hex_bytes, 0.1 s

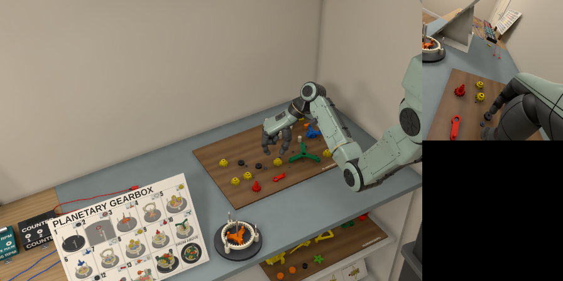R 148 1170 1331, -5 99 -9, -100 -5 -2, 16, tips 19 32 149, 20 81 150, 8 52 90, -14 48 80. Base. Camera 1271, -5 64 77, 100 8 0

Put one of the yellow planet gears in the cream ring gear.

79D7C488E807802812F0C80E8587E780F7A87E88007F57DE7FD7FF7D5800800800
